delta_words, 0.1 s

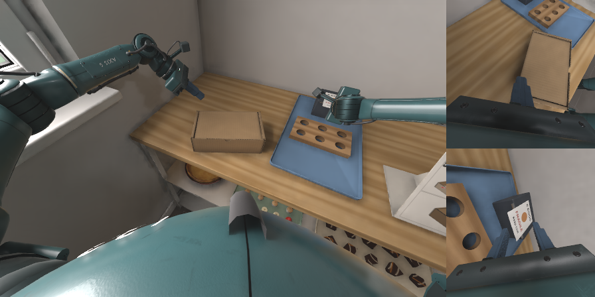R 423 360 519, 42 47 78, 23 -88 41, 50. L -82 323 518, 66 74 10, 6 8 -99, 0. Base. Head 6 50. Camera 1309, 0 77 64, 100 0 0

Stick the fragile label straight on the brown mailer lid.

R right 10 down 9 away 14 tipaway 0 L right 0 B500500500
